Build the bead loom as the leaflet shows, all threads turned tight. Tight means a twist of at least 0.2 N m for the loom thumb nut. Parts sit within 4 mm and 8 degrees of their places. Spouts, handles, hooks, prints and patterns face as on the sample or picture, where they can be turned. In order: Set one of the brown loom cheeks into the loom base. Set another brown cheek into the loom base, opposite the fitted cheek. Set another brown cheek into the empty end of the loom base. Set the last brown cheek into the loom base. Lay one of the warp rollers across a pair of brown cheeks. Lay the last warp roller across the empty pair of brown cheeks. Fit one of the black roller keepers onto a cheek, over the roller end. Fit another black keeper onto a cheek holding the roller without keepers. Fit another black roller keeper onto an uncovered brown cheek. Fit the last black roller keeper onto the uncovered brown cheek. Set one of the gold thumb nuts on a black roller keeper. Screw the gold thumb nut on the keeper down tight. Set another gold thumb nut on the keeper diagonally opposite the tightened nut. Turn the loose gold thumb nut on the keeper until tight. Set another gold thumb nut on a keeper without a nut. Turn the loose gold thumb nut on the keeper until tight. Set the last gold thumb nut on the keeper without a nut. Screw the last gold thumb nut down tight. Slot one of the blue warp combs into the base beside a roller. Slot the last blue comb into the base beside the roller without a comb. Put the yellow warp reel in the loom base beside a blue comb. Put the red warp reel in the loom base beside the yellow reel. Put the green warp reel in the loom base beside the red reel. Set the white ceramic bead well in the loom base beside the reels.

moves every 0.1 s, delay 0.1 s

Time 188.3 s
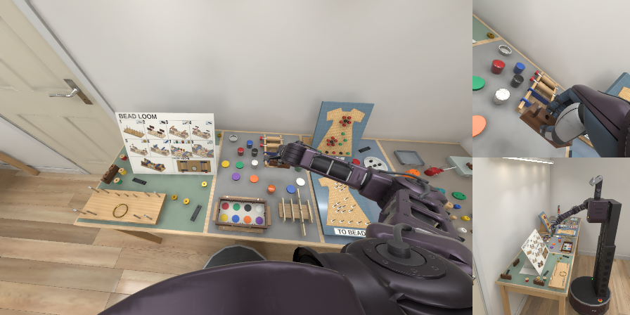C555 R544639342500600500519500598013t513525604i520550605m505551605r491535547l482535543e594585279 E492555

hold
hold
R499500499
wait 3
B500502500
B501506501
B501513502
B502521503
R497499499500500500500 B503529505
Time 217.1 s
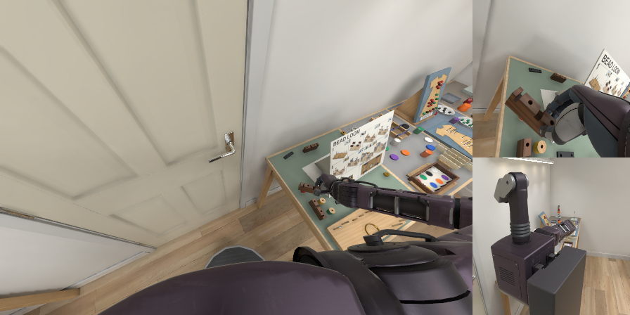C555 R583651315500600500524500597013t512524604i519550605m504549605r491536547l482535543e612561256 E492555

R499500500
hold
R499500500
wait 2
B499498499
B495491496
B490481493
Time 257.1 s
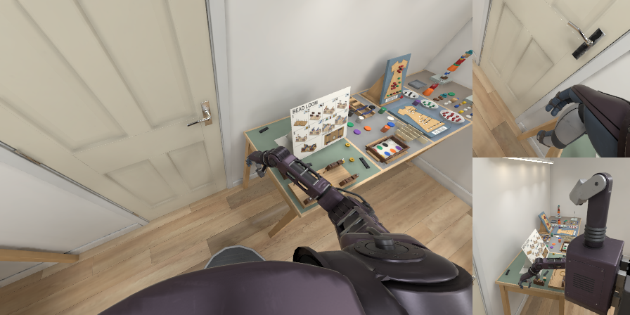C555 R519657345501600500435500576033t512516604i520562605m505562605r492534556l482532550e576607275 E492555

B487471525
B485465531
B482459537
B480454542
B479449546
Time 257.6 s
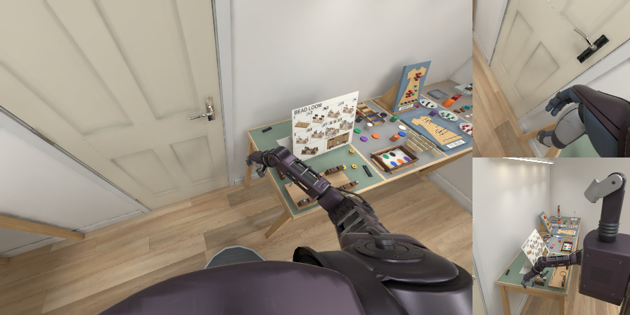C555 R519657345500600500435500576033t512516604i520562605m505562605r492534556l482532550e575607275 E492555

B478445550
B476442552
B475439554
B474437556
B474436558
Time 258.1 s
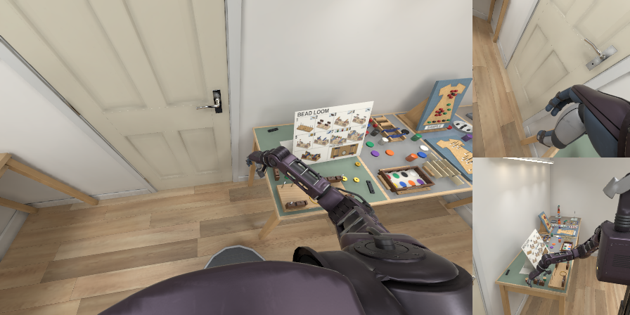C555 R519657345500600501435500576033t512516604i520562605m505562605r492534556l482532550e575607275 E492555

B474437557
B475437556
B476440554
B476443552
B477447548
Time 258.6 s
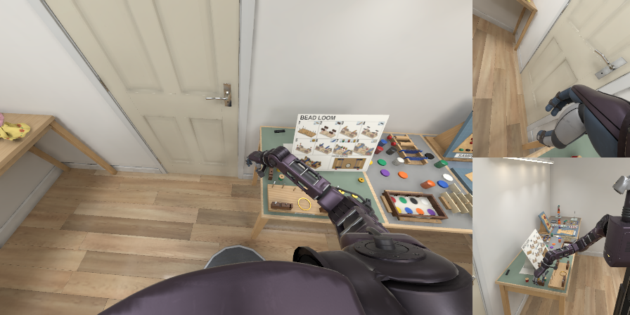C555 R518657345500600500435500576033t512516604i520562605m505562605r492534556l482532550e574607275 E492555

B479450545
B482455541
B484462535
B486468529
B488474523
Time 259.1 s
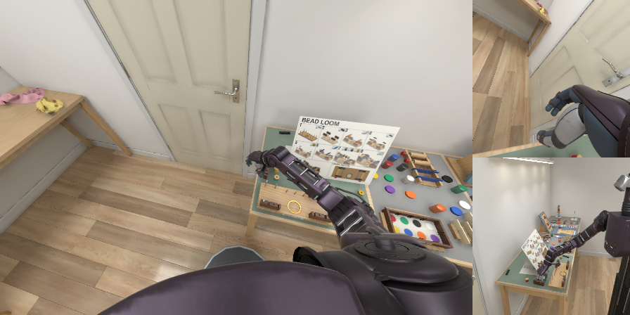C555 R518657345500600500435500576033t512516604i520562605m505562605r492534556l482532550e573607275 E492555

B491481518
B495489511
B498495505
B499494504
B498488510
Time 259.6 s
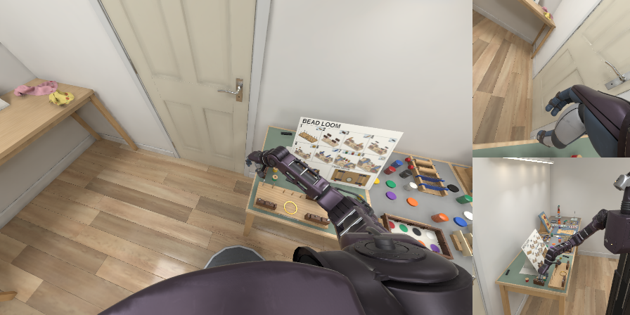C555 R518657345500600500435500576033t512516604i520562605m505562605r492534556l482532550e575607275 E492555

B496478519
B494469526
B493460533
B493454539
B493449543
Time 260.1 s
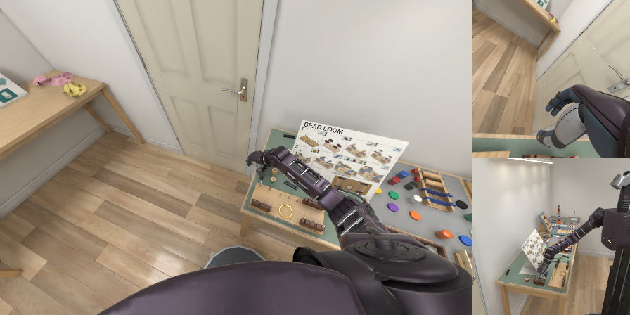C555 R519657345500600501435500576033t512516604i520562605m505562605r492534556l482532550e575607276 E492555

B492445546
B491441549
B491440550
B492441550
B492443549
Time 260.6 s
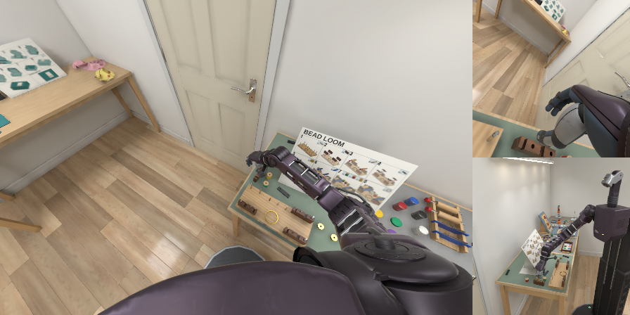C555 R518657345500600501435500576033t512516604i520562605m505562605r492534556l482532550e574607276 E492555

B493448545
B493452541
B493458536
B494465530
B496473523
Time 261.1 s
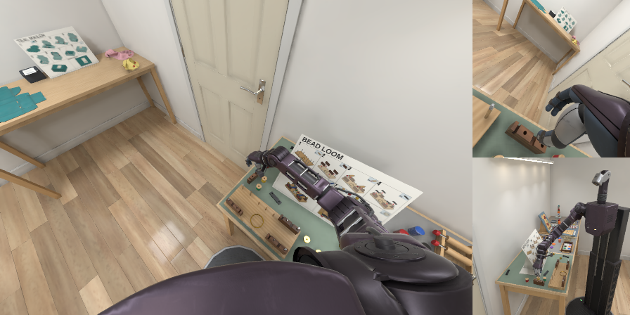C555 R518657345500600500435500576033t512516604i520562605m505562605r492534556l482532550e573607275 E492555

B497481515
B498490508
hold
hold
hold
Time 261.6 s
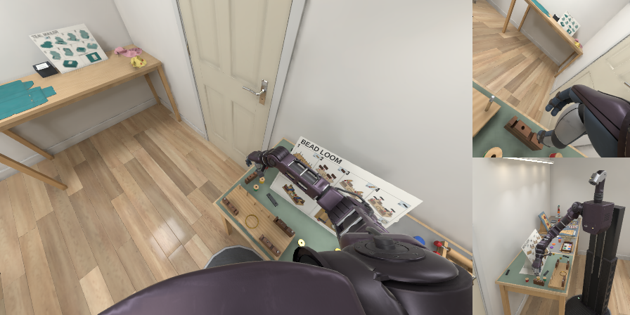C555 R518657345500600500435500576033t512516604i520562605m505562605r492534556l482532550e574607275 E492555

hold
hold
hold
hold
R499500499
R499505499
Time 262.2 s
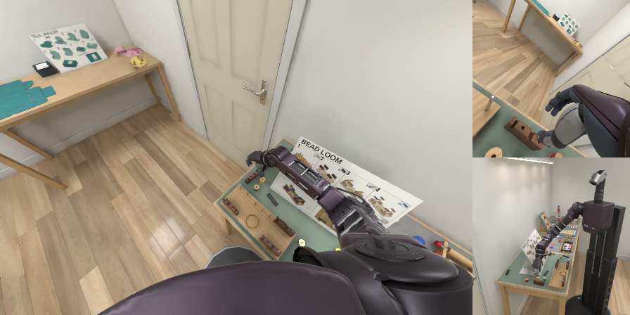C555 R518657345500600500435500576033t512516604i520562605m505562605r492534556l482532550e574607275 E492555

R499511498
R498517496
R498521496500501500500
R499520496
R499515497
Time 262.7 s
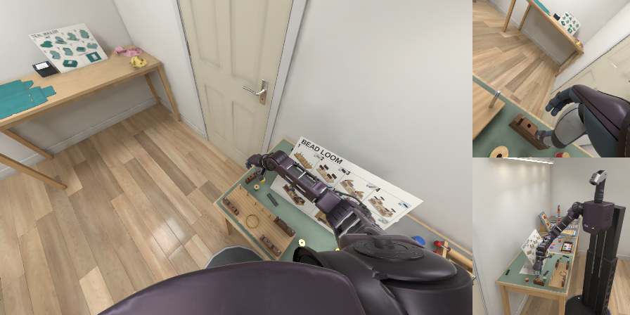C555 R518664344500600500436500577033t512516604i520562605m505562605r492534556l482532550e572609274 E492555

R499508498
hold
hold
hold
R499503500
R500507500
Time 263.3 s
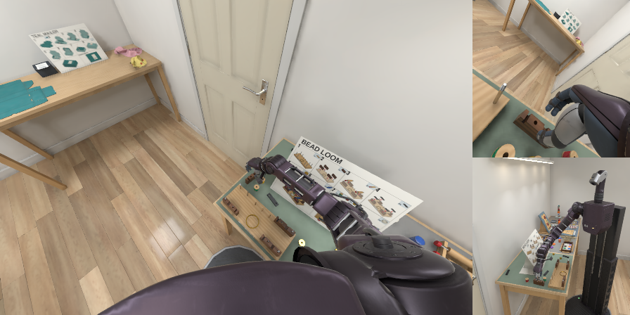C555 R518667343500600500436500577033t512516604i520562605m505562605r492534556l482532550e571610273 E492555

R500513500499500500500
R499517500
R499518500
R499515499
R500510499
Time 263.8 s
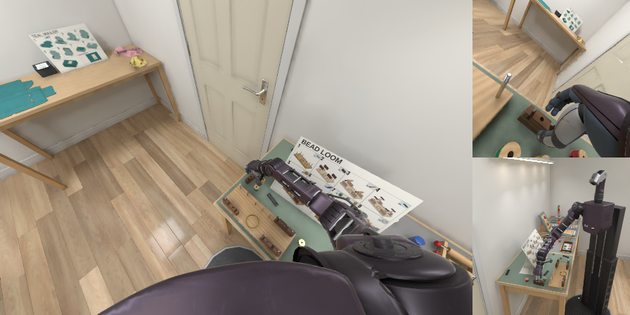C555 R518675343500600499436501577033t512516604i520562605m505562605r492534556l482532550e568611274 E492555

R499505499
R499502500
hold
hold
hold
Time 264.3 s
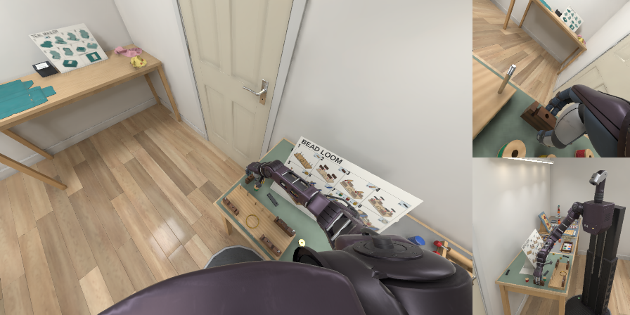C555 R518677344500600499436501577033t512516604i520562605m505562605r492534556l482532550e568612274 E492555

Rt500505500i500495500m500496500
hold
Rt500505500i500495500m500496500
Rt500504500i500495500m500496500
Rt500504500i500495500m500496500
Rt500504500i500494500m500496500
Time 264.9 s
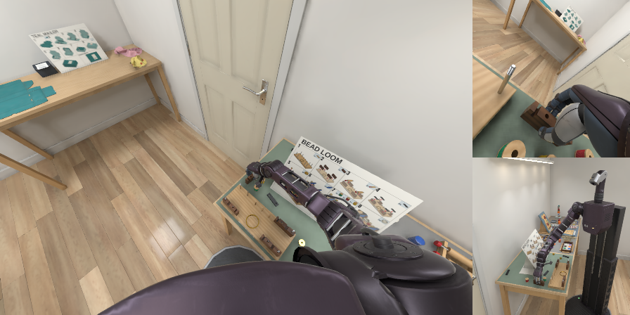C555 R518677344500600499436500577019t513523604i520554606m505556605r492534556l482532550e568612274 E492555

Rt500504500i500494500m500496500
Rt500499500i500499500m500496501
Rm500496500
Rt500502499i499497499m500500499
Rt501511497i499493498m500498498r500500499l500500499
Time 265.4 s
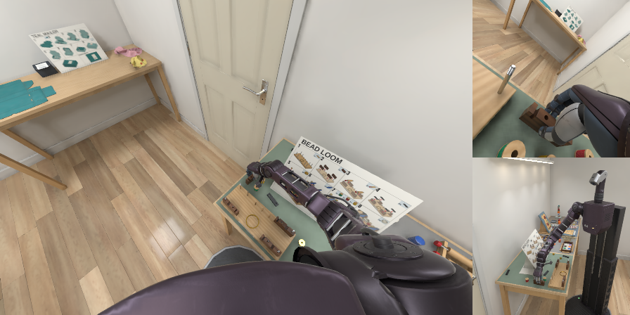C555 R518677344500600499436500577016t512523605i520551606m506552605r492534556l482532550e568612274 E492555

Rt502517495i498491497m499495497r500500497l500500498
Rt502520494i498490497m499492497
Ri498489496l501500498
Rr500500498l501500498
Rr500500498
Rr500500498l500500498
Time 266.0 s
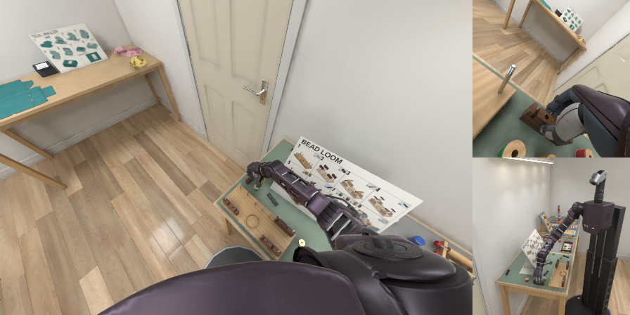C555 R518677344500600499436500577013t512525604i520550606m505552605r492533552l483533547e568612274 E492555

hold
Rr500500498l500500498
R499499499
R499496499
R499490499r499501498l500501499
R499482500
R499474500
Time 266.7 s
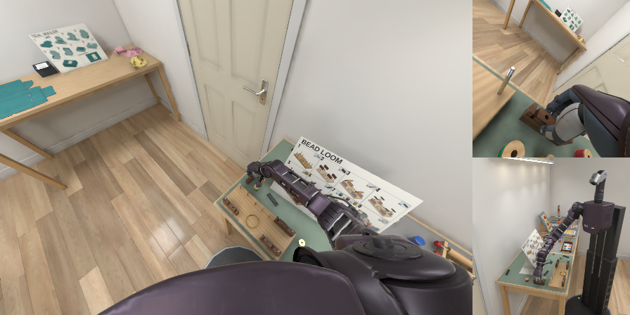C555 R518675343500600499436500577013t512525604i520550606m505552605r492534549l482533544e569611273 E492555

R500468500
R499466499r500501499l500501499
R499467498500498500500
R498470498500495500500
R498477497500489500500
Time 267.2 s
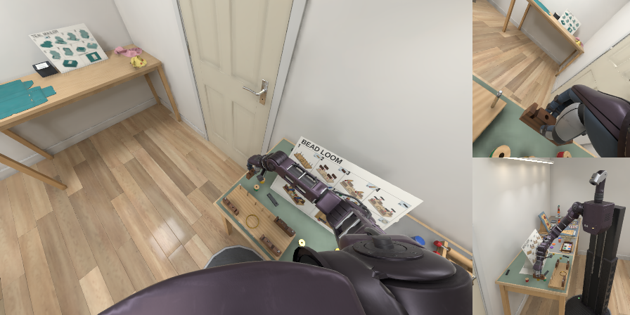C555 R518659343500600500435500576013t512525604i520550606m505552605r492535547l482535543e575607275 E492555

R497485494500482500500
R497492492500476500500
R497497491500472501500
R496499491500471501500
R496500491500470500500
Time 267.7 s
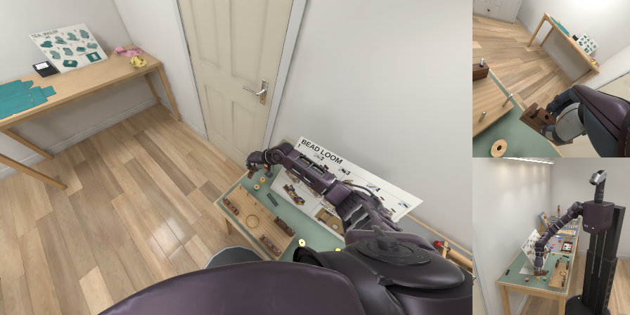C555 R517654340500600500412500547013t512525604i520550606m505552605r492535547l482535543e579601280 E492555

R496500490500470500500
R496500490500470500500
R496499490500470500500
R495499490500470500500
R495499490500470500500
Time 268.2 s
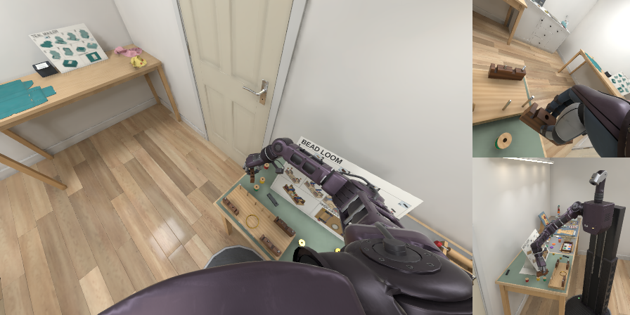C555 R515654335500600500400500497013t512525604i520550606m505552605r492535547l482535543e575599286 E492555

R495500488500469500500e490491517
R493499484500470500500e494486518
R492499479500471500500e496485517
R491499475500473499500e497486514
R491500474500475499500e497488511
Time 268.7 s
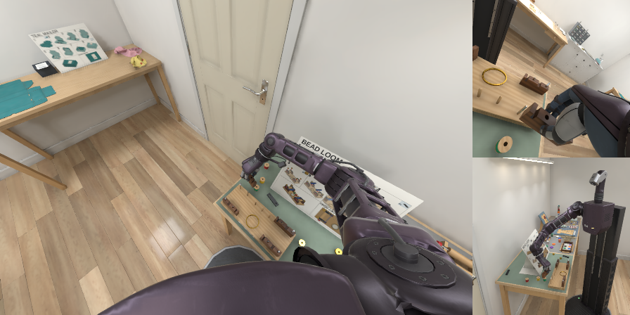C555 R512654327500600500415500448013t512525604i520550606m505552605r492535547l482535543e571593294 E492555

R492500478500481500500e498491508
R494499484500488500500e498494505
R497499492e500496502
R499499497500498500500
R499500499
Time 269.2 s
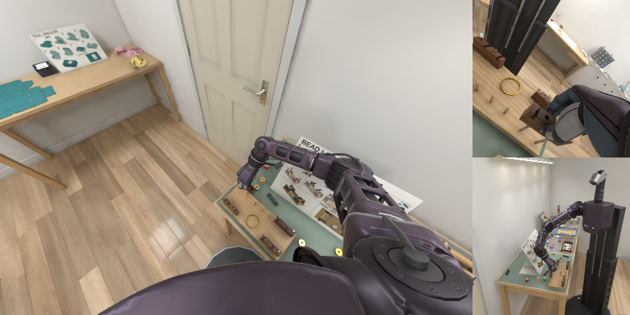C555 R510654320500600500430500429013t512525604i520550606m505552605r492535547l482535543e571590296 E492555

hold
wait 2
R499499499500501500500
R500500499499503500500
R500501499499506500500e504498500
R500503499499505500500
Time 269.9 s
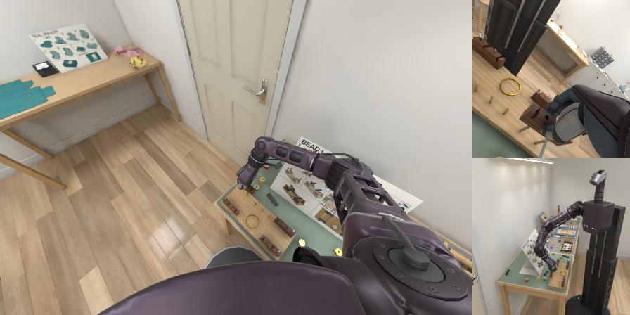C555 R510654320500600499428499431013t512525604i520550606m505552605r492535547l482535543e571590296 E492555

R500503499500503500500e503496501
R499504499
R499503500
R499504499
R499504499
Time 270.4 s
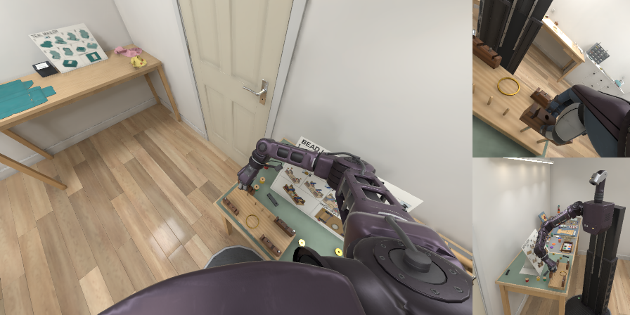C555 R510656320500600499425499434013t512525604i520550606m505552605r492535547l482535543e571590296 E492555

R499505499
R499505499
R499506499
R499506499
R499506499t503518494i498488495m500493497r500501499
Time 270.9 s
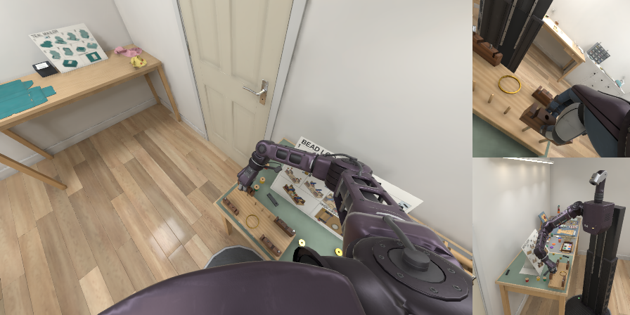C555 R510659320500600499425499434013t512525604i520550606m505552605r492535547l482535543e570591296 E492555

R499505499
R500505499
R499506499
R499506499
R499506499
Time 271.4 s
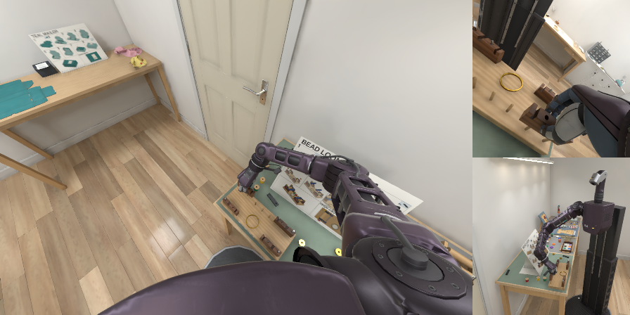C555 R510662320500600499425499434013t512525604i520550605m505552605r492536547l482535543e569593296 E492555

R500505500
R499505499
R499505499
R499506499
R499506499
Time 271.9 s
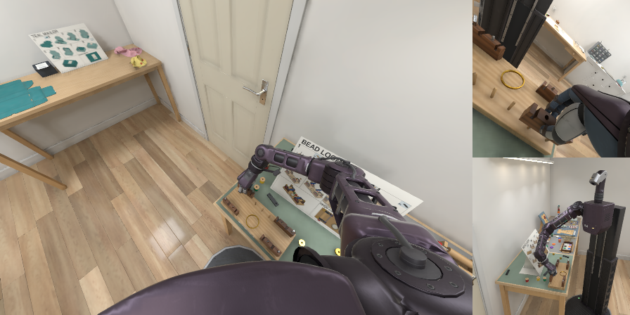C555 R510665320500600499425499434013t512525604i520550605m505552605r492536547l482535543e567594295 E492555

R499505499
R499505499
R499506499
R499506499
R500505500
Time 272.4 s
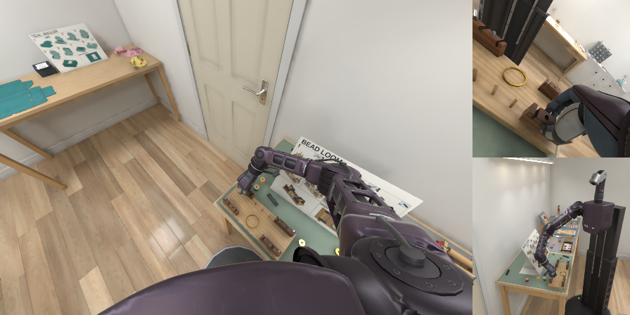C555 R510668320500600499425499434013t512525604i520550605m505552605r492536547l482535543e566595295 E492555

R500505500
R499505499
R499505499t504518494
R499503499
R499502499
